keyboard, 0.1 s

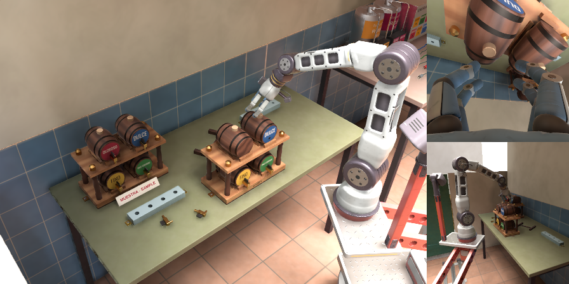R 171 988 1448, -45 87 17, -39 -2 -92, 58, tips 19 -37 147, 18 37 147, -18 36 147, -18 -36 146. Base. Camera 1329, 0 63 78, 100 0 0

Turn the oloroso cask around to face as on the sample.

> a8 r5 s8 k2 e2 l2 z20 thumb 0 -3 0 index 0 4 0 middle 0 3 0 ring 0 -3 0
